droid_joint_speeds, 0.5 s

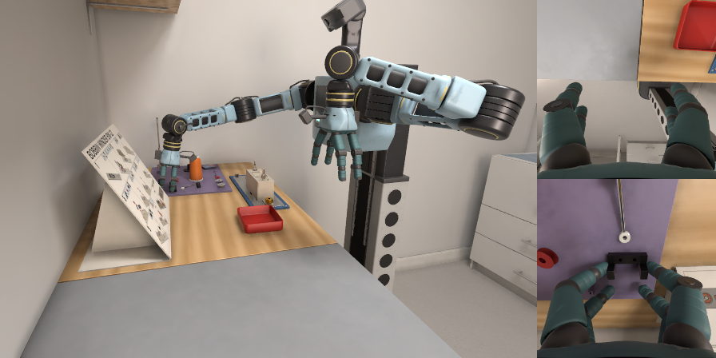R joints 74 24 -79 54 -110 76 123, 642 -204 30, 18 -1 -98, 6 100 0, 46, tips 18 -30 131, 19 32 132, -19 25 131, -19 -25 131. L joints 97 104 -75 138 -75 106 -54, 285 361 219, 0 0 -100, 0 -100 0, 112, tips 19 66 131, 19 -66 131, -19 -66 131, -19 66 131. Torso joints 679. Base. Camera 658 1001 406, -30 -91 -29, -95 31 2

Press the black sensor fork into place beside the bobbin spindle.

[0.00, 0.00, 0.00, 0.00, 0.00, 0.00, 0.00, 0.75, 0.000, 0.052, -0.025, 0.000, -0.068, -0.047, 0.000, -0.061, -0.034, 0.000, 0.060, -0.033, 0.00, 0.00, 0.00, 0.00, 0.00, 0.00, 0.00, 0.00, 0.000, 0.000, 0.000, 0.000, 0.000, 0.000, 0.000, 0.000, 0.000, 0.000, 0.000, 0.000, 0.000, 0.000, 0.000, 0.000]
